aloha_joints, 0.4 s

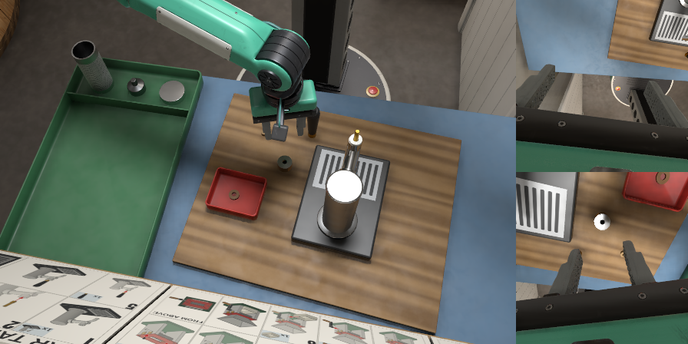R joints 79 7 -102 84 -100 76 -124, 548 74 961, 0 0 -100, 41 -91 0, 50. L joints 135 -13 129 108 -130 -59 -68, 499 468 1219, 0 0 -100, 0 -100 0, 110. Torso joints 781. Camera 1019 225 1785, -41 -19 -89, -30 95 -6
[2.358, -0.229, 2.248, 1.890, -2.274, -1.026, -1.183, 1.00, 1.382, 0.117, -1.773, 1.474, -1.745, 1.329, -2.164, 0.46, 0.781]

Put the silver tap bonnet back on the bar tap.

[2.358, -0.229, 2.248, 1.891, -2.274, -1.026, -1.184, 1.00, 1.267, 0.079, -1.840, 1.351, -1.824, 1.224, -2.204, 0.46, 0.781]
